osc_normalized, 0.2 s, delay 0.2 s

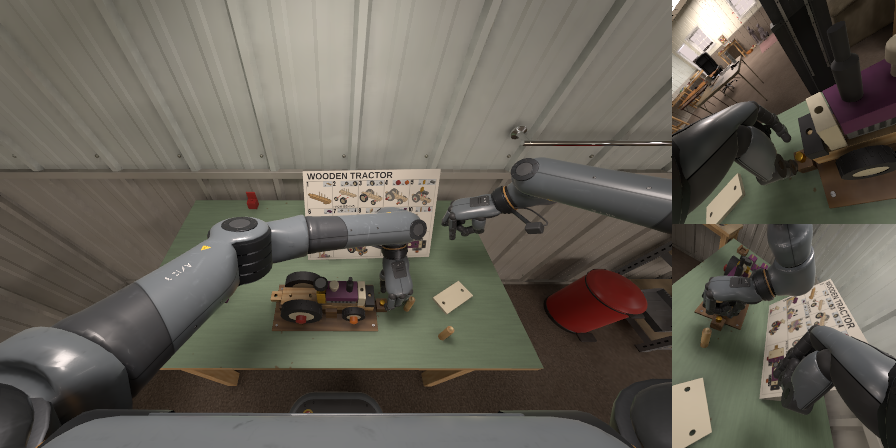R 523 -322 1013, 0 0 -100, 34 94 0, 0, tips 24 44 81, 23 47 124, 6 44 75, -13 40 67. L 394 -141 896, -2 2 -100, 97 23 -1, 16, tips 17 -24 123, 26 -69 125, 6 -44 75, -13 -40 66. Base. Head 0 50. Camera 127 0 1527, 64 0 -77, 0 -100 0

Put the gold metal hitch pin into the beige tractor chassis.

[0.000, 0.000, 0.000, 0.000, 0.000, 0.000, 1.00, 0.000, 0.000, 0.000, 0.000, 0.000, 0.000, 0.000, 0.000, 0.000, 0.000, 0.000, 0.000, 0.000, 0.000, -0.089, 0.000, 0.000, 0.000, 0.76, -0.001, -0.026, 0.000, 0.000, 0.014, 0.000, 0.000, 0.000, 0.000, 0.000, 0.000, 0.000, 0.000, 0.000, 0.000, 0.000, 0.000]
